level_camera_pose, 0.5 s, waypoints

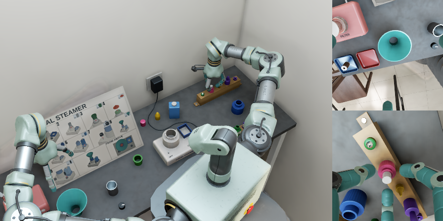R 196 1285 1218, 0 100 0, 47 0 88, 39, tips 0 -28 146, 24 14 146, -23 13 146. L -420 1093 649, 0 100 0, 70 0 72, 142, tips 0 82 147, 71 -41 147, -71 -41 147. Base. Camera 1378, -1 77 64, 100 2 0
R549821555500600500547500588039t500500500i500500500m500500500 L395773412500600500570500572142t500500500i500500500m500500500 B500500500

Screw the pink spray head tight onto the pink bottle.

R549827554500600501547500588039
